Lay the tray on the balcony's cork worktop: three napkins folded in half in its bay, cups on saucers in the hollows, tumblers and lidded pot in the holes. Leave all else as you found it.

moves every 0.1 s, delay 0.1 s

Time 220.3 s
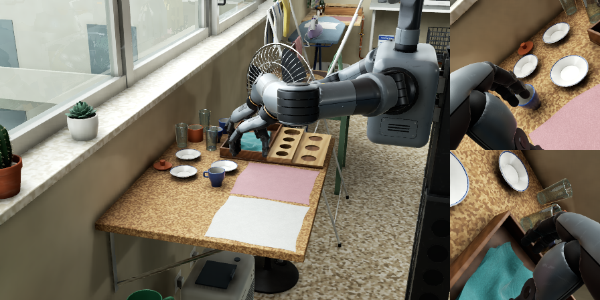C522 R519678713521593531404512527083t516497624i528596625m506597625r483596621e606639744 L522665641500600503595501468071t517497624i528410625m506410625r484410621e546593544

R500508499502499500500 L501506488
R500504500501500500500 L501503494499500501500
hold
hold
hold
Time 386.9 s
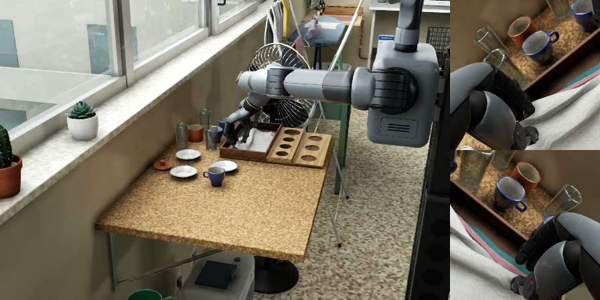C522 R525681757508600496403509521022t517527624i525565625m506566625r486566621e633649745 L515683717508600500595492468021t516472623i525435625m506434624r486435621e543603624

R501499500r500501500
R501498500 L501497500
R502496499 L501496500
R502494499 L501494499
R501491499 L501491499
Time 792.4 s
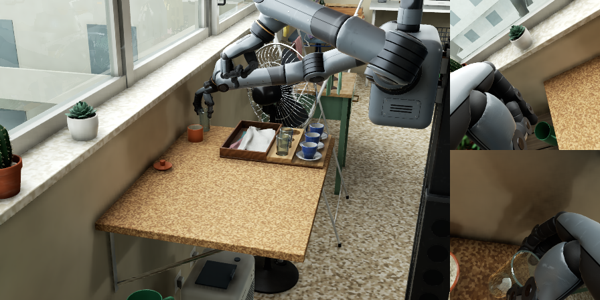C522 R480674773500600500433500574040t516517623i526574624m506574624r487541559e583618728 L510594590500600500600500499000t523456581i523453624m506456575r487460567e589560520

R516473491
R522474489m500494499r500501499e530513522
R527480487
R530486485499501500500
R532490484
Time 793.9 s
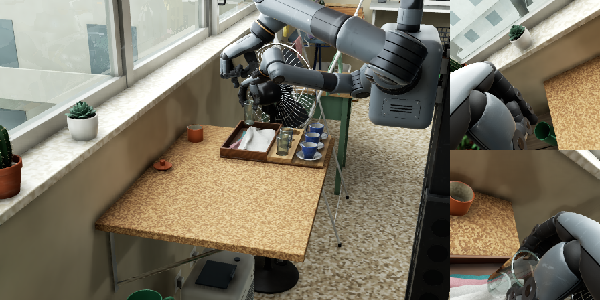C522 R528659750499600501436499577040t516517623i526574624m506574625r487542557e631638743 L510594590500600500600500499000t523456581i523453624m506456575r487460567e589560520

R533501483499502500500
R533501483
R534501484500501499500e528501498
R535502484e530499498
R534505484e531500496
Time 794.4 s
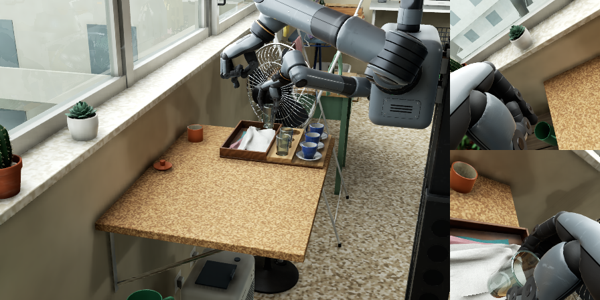C522 R546660741499600501438499578040t516517623i526574624m506574625r487542557e647640741 L510594590500600500600500499000t523456581i523453624m506456575r487460567e589560520

R533508485
R528511488
R522513491
R515514494
R510512496
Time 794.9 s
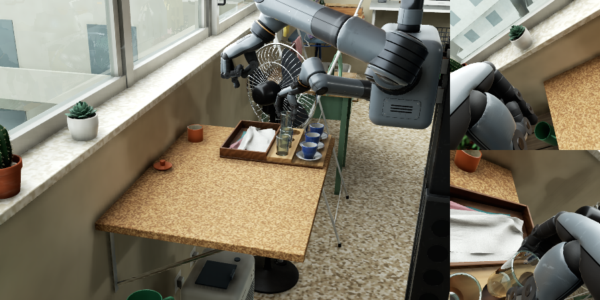C522 R560666735500600501438499578040t516517623i526574624m506574625r487542557e661640738 L510594590500600500600500499000t523456581i523453624m506456575r487460567e589560520

R505507499
R502503500
hold
hold
hold
R500501501499500500500
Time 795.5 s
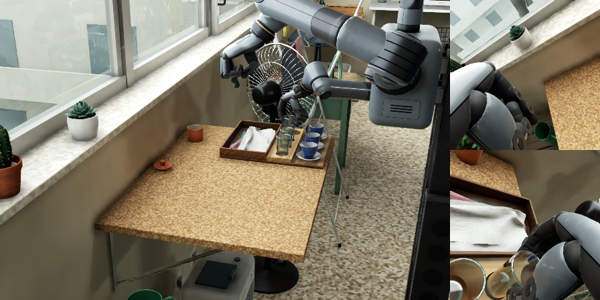C522 R562668735500600501438499578040t516517623i526574624m506574625r487542557e663639737 L510594590500600500600500499000t523456581i523453624m506456575r487460567e589560520

R500503502
R501504501
R500504500
R500504500
R500504500
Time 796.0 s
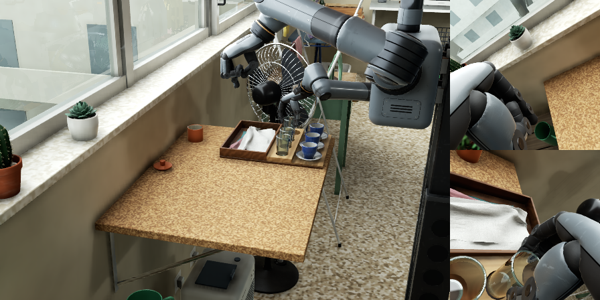C522 R562670736500600500438500578040t516517623i526574624m506574625r487542557e664639737 L510594590500600500600500499000t523456581i523453624m506456575r487460567e589560520

R500504500
R500504500
R500504500
R500504500
R500504500
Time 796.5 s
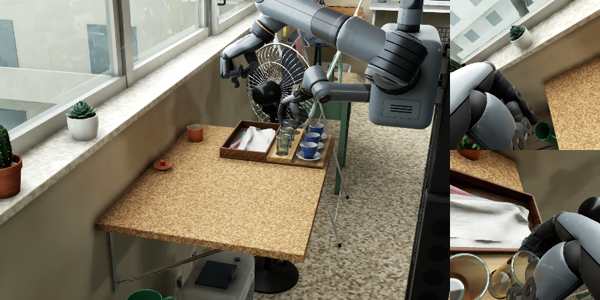C522 R562672736500600500438500578040t516517623i526574624m506574625r487542557e664640736 L510594590500600500600500499000t523456581i523453624m506456575r487460567e589560520

R501503499
R501503499
R500502500
R500502501
R500502500
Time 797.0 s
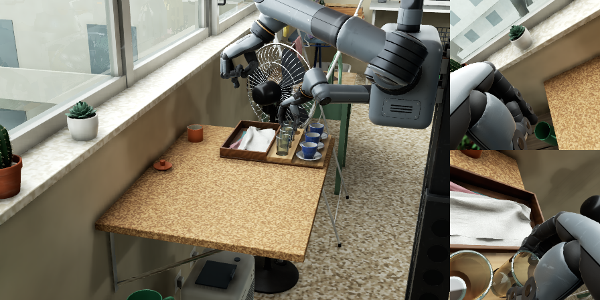C522 R562674736500600500438500578040t516517623i526574624m506574625r487542557e665640736 L510594590500600500600500499000t523456581i523453624m506456575r487460567e589560520

hold
R500500500
hold
R500500501
hold
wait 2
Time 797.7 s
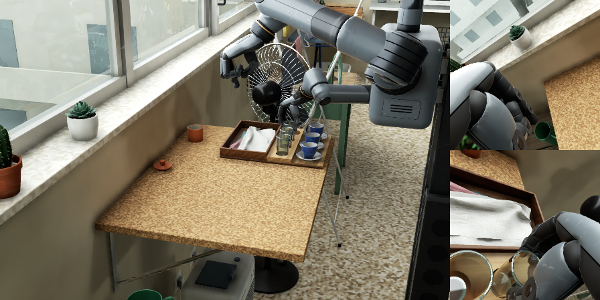C522 R562674735500600500438500578040t516517623i526574624m506574625r486543556e665640736 L510594590500600500600500499000t523456581i523453624m506456575r487460567e589560520

Rt501513498r500501499
Rt500506499i500497499m500497499
Rt500499500i500501500m500501500r500499500
Rr500499501
Rt500499500i500502500m500502500
Rt500498500i500502500m500502500
Rt500497500i500504500m500504500
Rt500491500i501509500m500509500r500499504
Ri501509500m500509500r500499505
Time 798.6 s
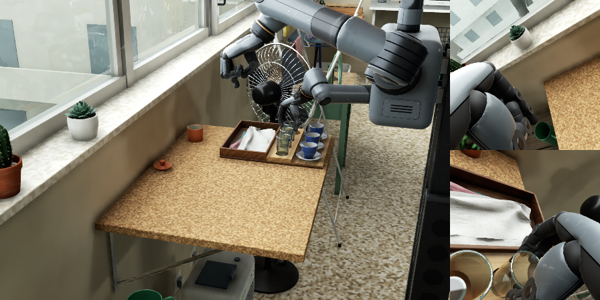C522 R562674736500600500438500578048t516513624i526578624m506578625r487542557e665640736 L510594590500600500600500499000t523456581i523453624m506456575r487460567e589560520

Rt501495500r500499505
Rr500499506
hold
hold
hold
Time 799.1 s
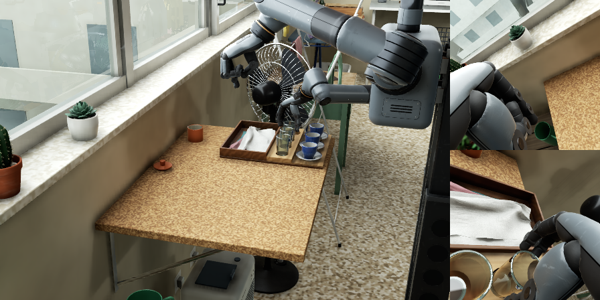C522 R562674736500600500438500578062t517507624i527586624m506586625r487540566e665640736 L510594590500600500600500499000t523456581i523453624m506456575r487460567e589560520

R500491500t500498500i500503500m500503500r500500501
R497482501t500494500i501507500m500507500
R485479502m500506500
R472480504
R463488506500499500500i500501500
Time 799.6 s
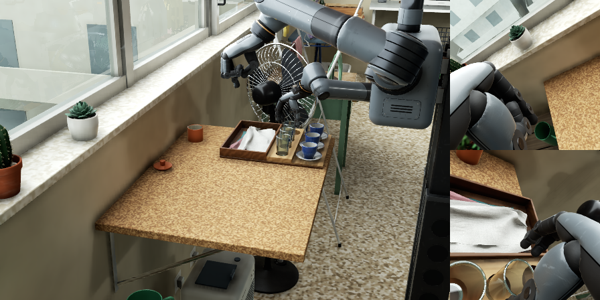C522 R558667736500600500438500578074t517502624i528592624m506592625r487540567e657641738 L510594590500600500600500499000t523456581i523453624m506456575r487460567e589560520

R459496507
R458500507e459500506
R458501507500499500500
R458500507
R457500507
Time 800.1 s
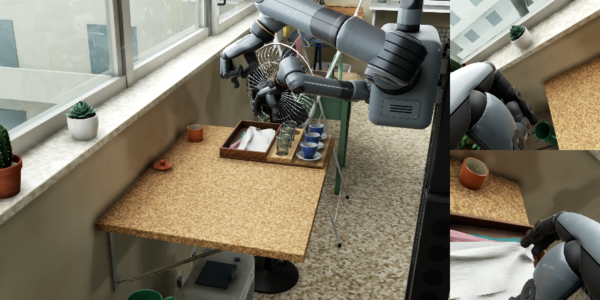C522 R535665740501600500437501577075t517501624i528592624m506592625r487540567e634642740 L510594590500600500600500499000t523456581i523453624m506456575r487460567e589560520

R457501507
R457502507
R458502506501499501500
R459502506
R459504507e466488494
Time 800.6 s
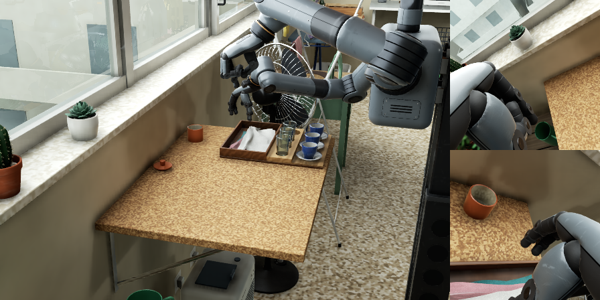C522 R512666743501600500436501577075t517501624i528592624m506592625r487540567e613638737 L510594590500600500600500499000t523456581i523453624m506456575r487460567e589560520

R458505507e465486493
R458506507
R459507507
R459508507
R461509506
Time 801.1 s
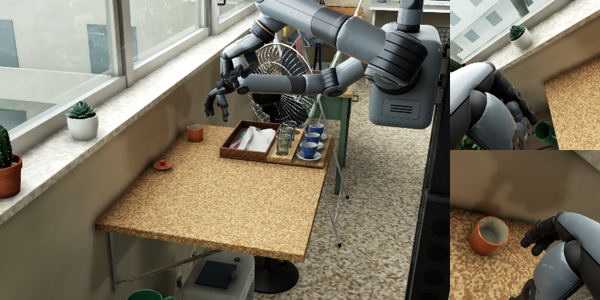C522 R489669747501600500436501577075t517501624i528592624m506592625r487540567e593630730 L510594590500600500600500499000t523456581i523453624m506456575r487460567e589560520

R465511506
R471513505
R478511504
R485509503
R493505502
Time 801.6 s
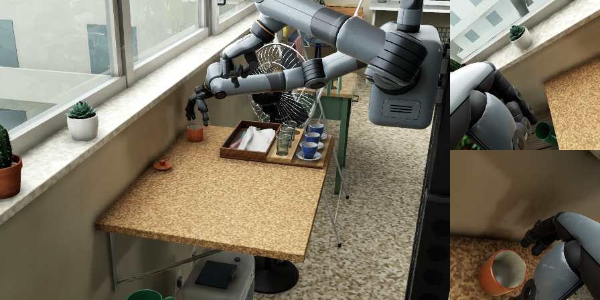C522 R473674749501600499436501577075t517501624i528592624m506592625r487540567e578619718 L510594590500600500600500499000t523456581i523453624m506456575r487460567e589560520

hold
hold
hold
hold
R500501500
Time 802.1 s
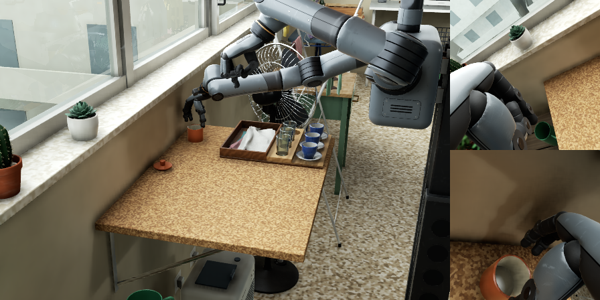C522 R472675749500600500436500577075t517501624i528592624m506592625r487540567e578619717 L510594590500600500600500499000t523456581i523453624m506456575r487460567e589560520

R500503500
R500504499
R500505500500501501500
R500505500
R500506500
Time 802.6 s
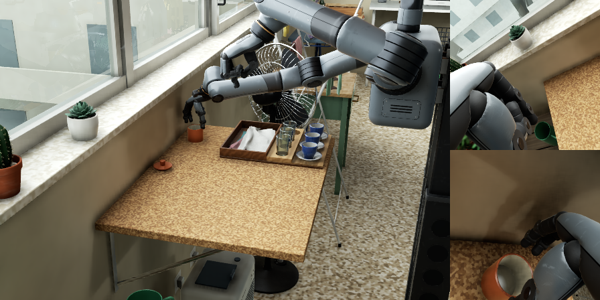C522 R472677749500600500437500577075t517501624i528592624m506592625r487540567e577619717 L510594590500600500600500499000t523456581i523453624m506456575r487460567e589560520

R499506499
R499505499
R500505500
R501506501
R500506500
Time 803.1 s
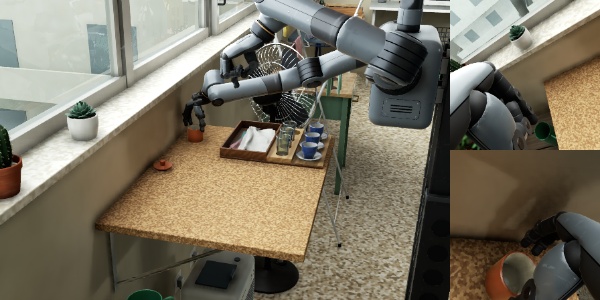C522 R472681749499600500437500577075t517501624i528592624m506592625r487540567e576619714 L510594590500600500600500499000t523456581i523453624m506456575r487460567e589560520

R500505500
R500504500
R500503500
hold
hold
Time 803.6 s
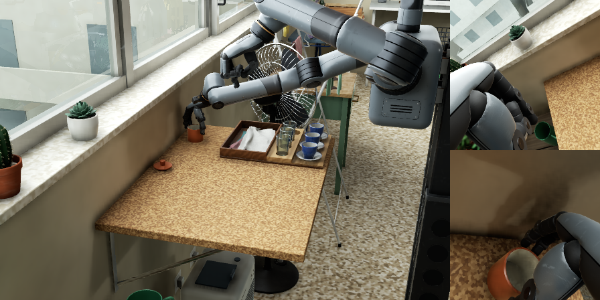C522 R472683749500600500437500577075t517501624i528592624m506592625r487540567e575618713 L510594590500600500600500499000t523456581i523453624m506456575r487460567e589560520

Rt500503500i500497500m500498500
Rt500505500i499494500m500495500
Rt500505500
Rt500505500i499494500m500495500
Rt500505500i499494500m500495500
Rt500505500i499494500m500495500
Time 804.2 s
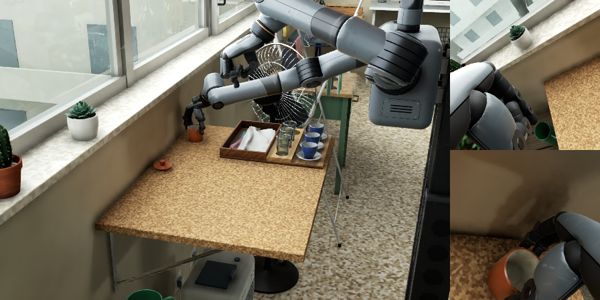C522 R472683749499600500437500577061t517507624i527584624m506586625r487540567e575618713 L510594590500600500600500499000t523456581i523453624m506456575r487460567e589560520

Rt500505500i499495500m500495500
Rt500505500i500501500m500495500
Rt500501500i500499500m500499500
Rt500508500i500496500m500497499r500500499
Rt501514499i499492500m500494499r500500497
Rt501517499i499492500m500492499
Rt501517498i499491499m500491498r500500497
Rr500500497
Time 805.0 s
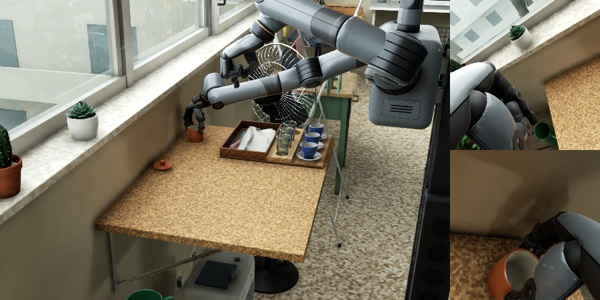C522 R472683749499600500437500577054t517511624i527581625m506582625r487540564e575618713 L510594590500600500600500499000t523456581i523453624m506456575r487460567e589560520

Rr500500497
Rr500500497
hold
R501499500m500492499r500500497
R501493500
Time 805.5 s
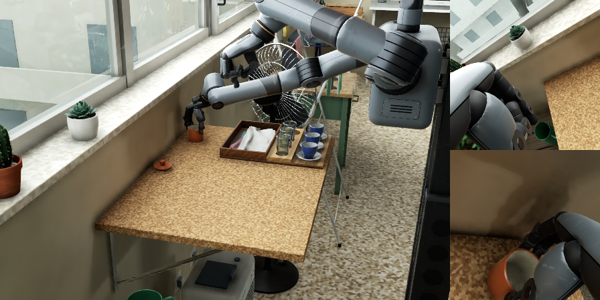C522 R472683749500600500437500577054t517511623i527581625m506581624r487540560e576619713 L510594590500600500600500499000t523456581i523453624m506456575r487460567e589560520

R503485500501499499500
R509478501r500501499
R517473503
R524475506e528514531
R530480507499501500500r500501499
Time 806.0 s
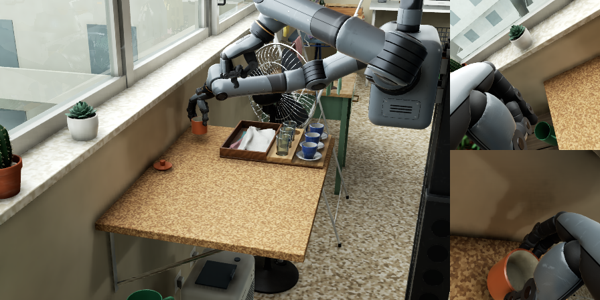C522 R478672750500600501436499577054t517511623i527581625m506582625r487541558e585624725 L510594590500600500600500499000t523456581i523453624m506456575r487460567e589560520

R533486507
R533488508499502499500
R534491508500503499500
R536493507
R537495507500502499500
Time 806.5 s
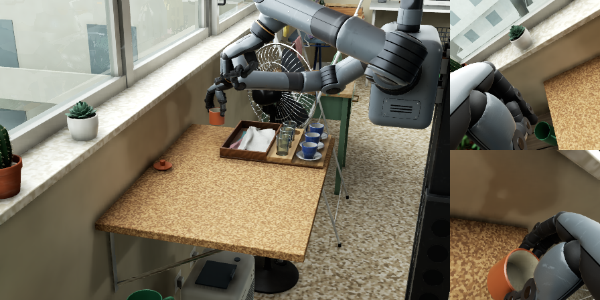C522 R496666755500600501439499579054t517511623i527581625m506582625r487542557e602632736 L510594590500600500600500499000t523456581i523453624m506456575r487460567e589560520

R537497507499503499500
R537499506499503500500
R536500506500502500500e533506511
R536500506500502499500e533504510
R537500506499503499500e532504507
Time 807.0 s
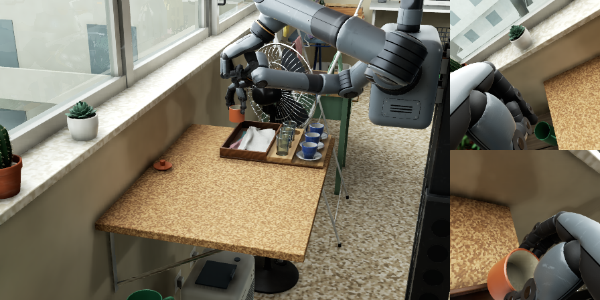C522 R516665758500600501442499582054t517511623i527581625m506582625r487542557e620636742 L510594590500600500600500499000t523456581i523453624m506456575r487460567e589560520

R537500505499503499500e533504505
R537501504500503499500
R537500503
R536500501500502500500
R535500499500503500500
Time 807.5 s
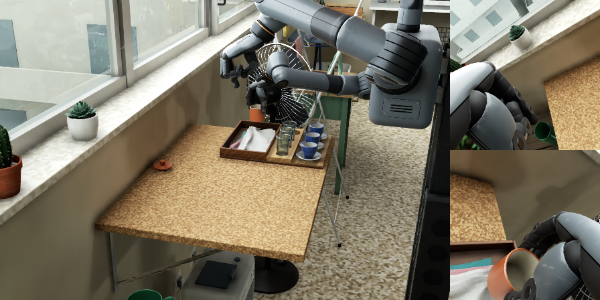C522 R534665761500600501446499584054t517511623i527581625m506582625r487542557e635638743 L510594590500600500600500499000t523456581i523453624m506456575r487460567e589560520

R536501497
R537502496499502499500
R537503494499502499500e535497496
R536505493500502499500
R533508493500502500500
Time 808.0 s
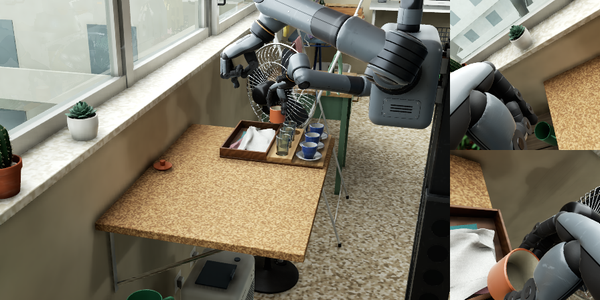C522 R554666758500600500449500586054t517511623i527581625m506582625r487542557e654638742 L510594590500600500600500499000t523456581i523453624m506456575r487460567e589560520

R528512494
R521514494
R515514495
R510512497500500499500
R505507499
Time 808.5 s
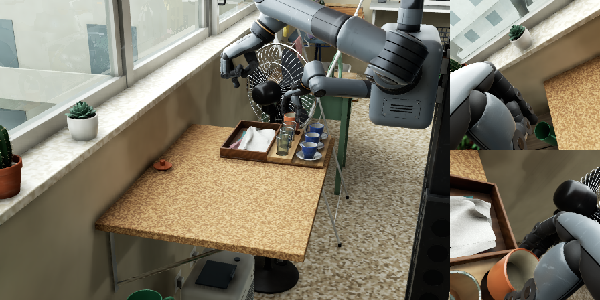C522 R567673756500600500450500587054t517511623i527581625m506582625r487542557e669637736 L510594590500600500600500499000t523456581i523453624m506456575r487460567e589560520

hold
R500500500
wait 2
R500501499
R499503499500501501500
R499504499
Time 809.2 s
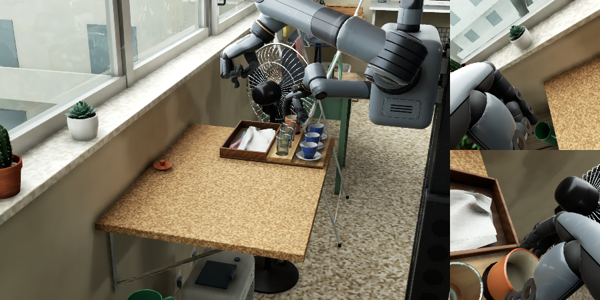C522 R567674755500600500451500587054t517511623i527581625m506582625r487542557e670638735 L510594590500600500600500499000t523456581i523453624m506456575r487460567e589560520

R500504499
R500504499
R500504500
R500503500
R500503500
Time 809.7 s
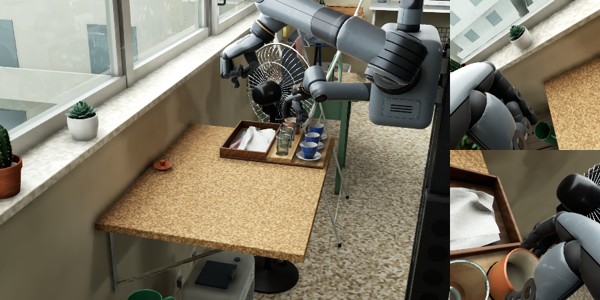C522 R567677755500600500451500587054t517511623i527581625m506582625r487542557e670638735 L510594590500600500600500499000t523456581i523453624m506456575r487460567e589560520

R500504500
R500504500
R500503500
R500503500
R501503500
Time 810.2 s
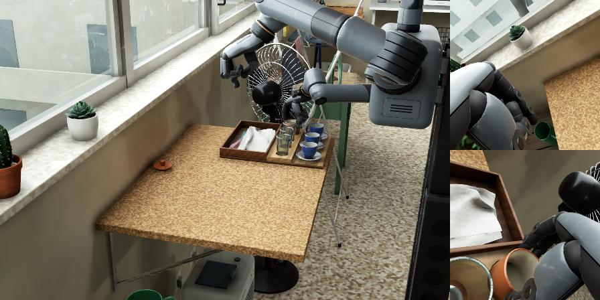C522 R567678755500600500451500587054t517511623i527581625m506582625r487542557e670639734 L510594590500600500600500499000t523456581i523453624m506456575r487460567e589560520

R501503500
R500503500
R500503500e500498503
R500502500
R500502500
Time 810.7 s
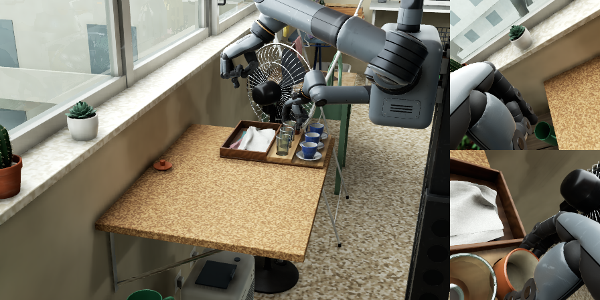C522 R567680755500600500451500587054t517511623i527581625m506582625r487542557e670638735 L510594590500600500600500499000t523456581i523453624m506456575r487460567e589560520

hold
R500502500
R500503500
R500500500
hold
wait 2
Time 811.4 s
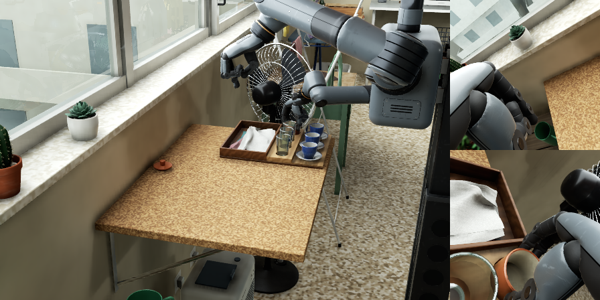C522 R567680755500600500451499587055t517510624i527581625m506582625r486543557e670638735 L510594590500600500600500499000t523456581i523453624m506456575r487460567e589560520

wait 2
Rt501516499i500493500m500493499r500501500
Rt500507500i500497500m500497500
Rt500499500i500501500m500501500r500499500
Rt500499500r500499500
Rt500498500i500502500m500502500
Rt500498500i500502500m500502500
Rt500496500i500504500m500504500
Rt500494500i501507500m500506500r500499504
Rt500496500r500499505
Rr500498506
Rr500500506
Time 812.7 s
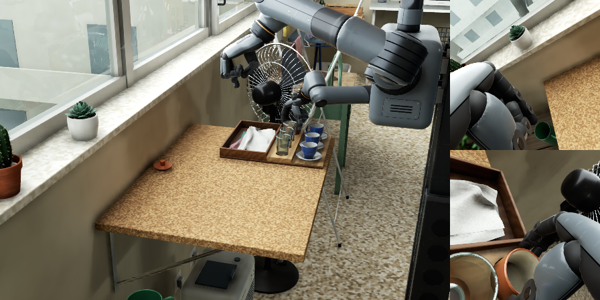C522 R567681755500600500451500587069t517503624i527589625m506589625r487540561e670638735 L510594590500600500600500499000t523456581i523453624m506456575r487460567e589560520

Rr500500505
hold
hold
R500490500
R499480501500499500500t500501500
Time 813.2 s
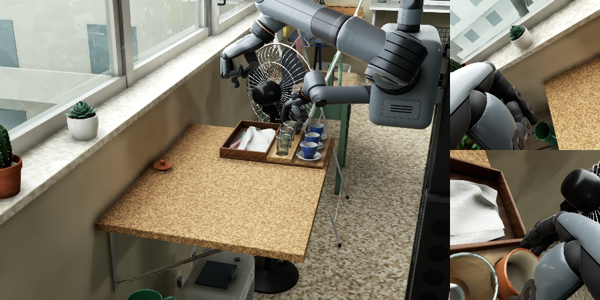C522 R567680755500600500451500587070t517503624i527590625m506589625r487540566e670638735 L510594590500600500600500499000t523456581i523453624m506456575r487460567e589560520

R491471503500498499500
R481467504500498499500
R471472502500496500500
R463480499501494501500e466499515
R458488494502494501500
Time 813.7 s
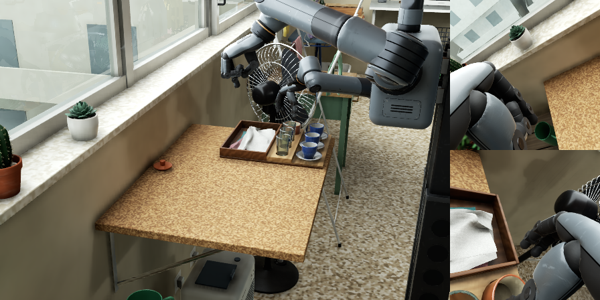C522 R557666756500600500447499585069t517504624i527590625m506590625r487540566e657638741 L510594590500600500600500499000t523456581i523453624m506456575r487460567e589560520

R457492489502494501500
R457495486502492502500
R459498484501491502500
R461499481501491502500
R462500480501491502500
